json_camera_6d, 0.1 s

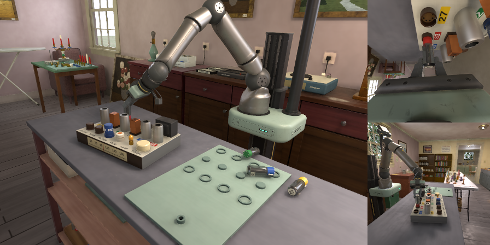R -244 -81 1050, -65 52 55, -45 32 -83, 29. Base. Camera 460, 2 -93 -37
{"arm": {"position": [-0.244, -0.081, 1.050], "rotation": [0.609, 0.793, -0.020, -0.449, 0.323, -0.833], "gripper": 0.029}, "base": [0.000, 0.000, 0.000]}

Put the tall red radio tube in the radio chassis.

{"arm": {"position": [-0.245, -0.074, 1.054], "rotation": [0.655, 0.754, 0.050, -0.333, 0.348, -0.876], "gripper": 0.000}, "base": [0.000, 0.000, 0.000]}
